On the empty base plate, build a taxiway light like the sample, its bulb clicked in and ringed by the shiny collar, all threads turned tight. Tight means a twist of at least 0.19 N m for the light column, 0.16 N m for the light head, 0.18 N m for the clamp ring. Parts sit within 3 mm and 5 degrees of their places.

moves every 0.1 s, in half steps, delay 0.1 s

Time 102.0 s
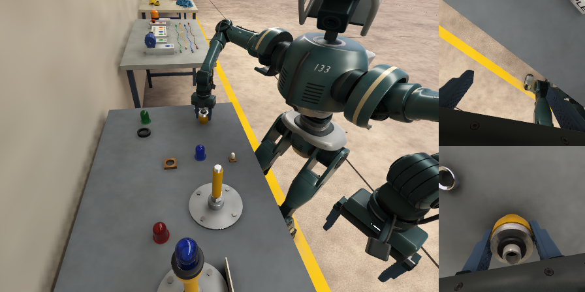C541 R487665488500600500596500473054e512578551 L573612301500600500443500582110e643548325

R500476498
R500476498
R500484500
hold
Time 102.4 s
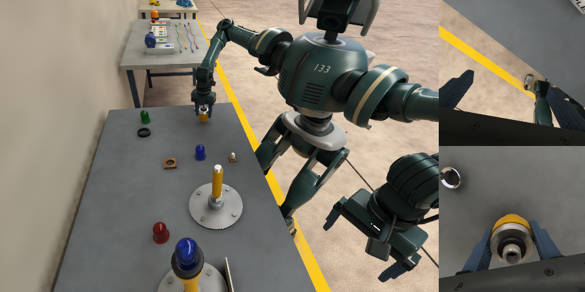C541 R487661488500600500596500473054e513577552 L573612301500600500443500582110e643548325

hold
hold
R502492482500498500500
R504482462500494500500
R509466438500480500500
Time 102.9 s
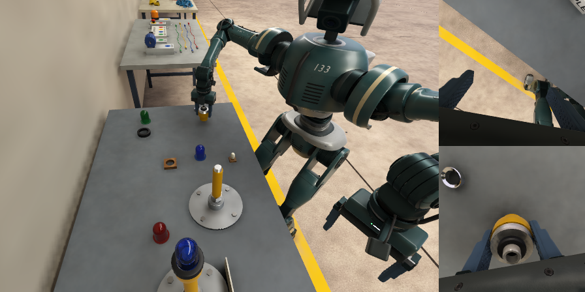C541 R487660486500600500597500474054e512577552 L573612301500600500443500582110e643548325

R513452418500460500500
R513440404500434500500
R515432398498412498500e427508427
R515430396498402498500e427500417
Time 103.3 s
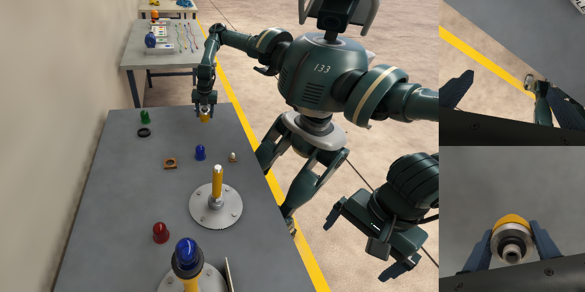C541 R490650470500600500600500503054e501581543 L573612301500600500443500582110e643548325

R515428398500400500500e429496403
R515430398500400500500e435488393
R515432396500398498500
R515436394500398498500
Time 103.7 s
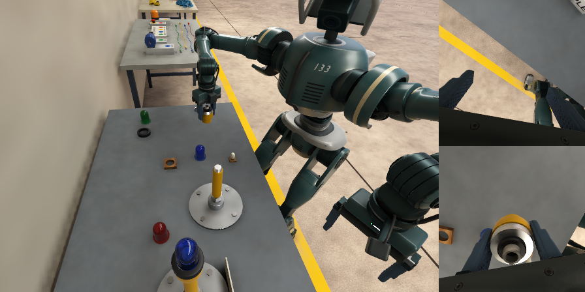C541 R493635448500600500571500570054e486580523 L573612301500600500443500582110e643548325

R515438392498398500500
R515442392498400500500
R517446390500400498500
R517450386500398500500e497474378
